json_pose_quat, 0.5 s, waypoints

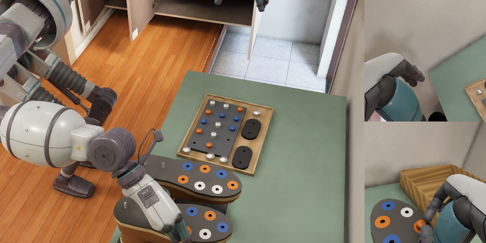R 773 -791 172, 36 12 -92, 62 -77 14, 1, tips 24 43 134, 27 72 136, 9 56 79. L 760 -24 346, 0 0 -100, -100 0 0, 119, tips 22 14 152, 30 -130 154, 6 -130 154. Base. Camera 922 -1331 1052, -19 70 -69, 97 26 0
{"right": {"position": [0.773, -0.791, 0.172], "rotation": [0.007, 0.920, 0.340, 0.194], "gripper": 0.001, "thumb": [0.024, 0.043, 0.134], "index": [0.027, 0.072, 0.136], "middle": [0.009, 0.056, 0.079]}, "left": {"position": [0.760, -0.024, 0.346], "rotation": [0.000, 0.707, -0.707, 0.000], "gripper": 0.119, "thumb": [0.022, 0.014, 0.152], "index": [0.030, -0.130, 0.154], "middle": [0.006, -0.130, 0.154]}, "base": [0.000, 0.000, 0.000]}

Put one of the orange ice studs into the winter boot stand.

{"right": {"position": [0.773, -0.791, 0.171], "rotation": [0.007, 0.921, 0.340, 0.188], "gripper": 0.002, "thumb": [0.024, 0.042, 0.133], "index": [0.027, 0.073, 0.136], "middle": [0.009, 0.055, 0.079]}}
